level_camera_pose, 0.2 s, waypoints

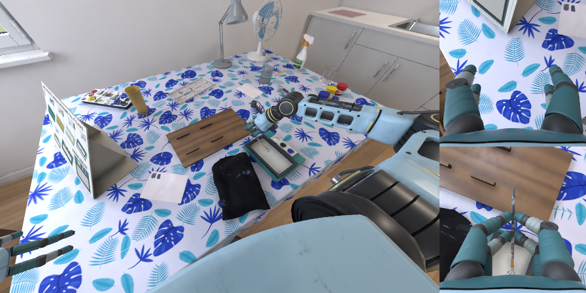R 137 483 472, -44 85 30, 56 0 83, 0, tips 19 -7 130, 19 9 130, -19 9 130, -19 -8 131. L -456 444 35, -1 87 50, 100 0 2, 112, tips 19 66 131, 19 -66 131, -19 -66 131, -19 66 131. Base. Head -26 52. Camera 566, 0 79 61, 100 0 0
R534621368456585530556500583000t500500500i500500500m500500500r500500500 L386611259499587550600500502112t500500500i500500500m500500500r500500500 B500500500 E500500

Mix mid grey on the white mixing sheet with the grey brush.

R533621366457585529556500583000t500509496i500483491m500482491r500520489 L386611259499586551600500502112 B500500499 E499500
